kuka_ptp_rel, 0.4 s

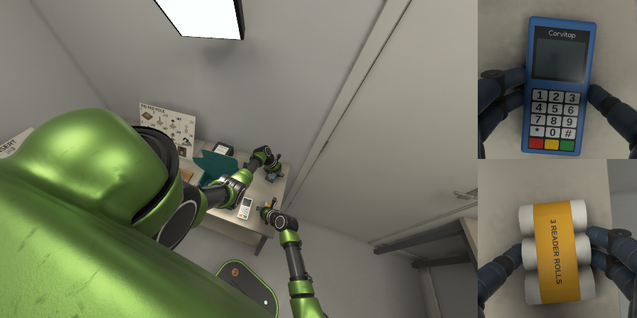R joints -41 3 80 38 -48 83, 456 139 23, 47 17 -87, 34 -94 0, 51, tips 0 -35 145, 12 33 146, -12 33 146. L joints 10 28 47 45 -70 64, 681 250 24, 30 3 -95, 8 -100 0, 52, tips 0 34 145, 12 -35 146, -12 -35 146. Torso joints 750. Base. Camera 92 49 928, 47 39 -79, 64 -77 0

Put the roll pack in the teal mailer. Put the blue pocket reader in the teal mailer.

R: PTP_REL {A1 -0.17, A2 -2.33, A3 10.99, A4 -4.16, A5 -6.87, A6 6.69}
R: GRIP(36.7)
L: PTP_REL {A1 -1.24, A2 -6.95, A3 22.36, A4 -2.47, A5 -10.86, A6 11.30}
L: GRIP(37.8)
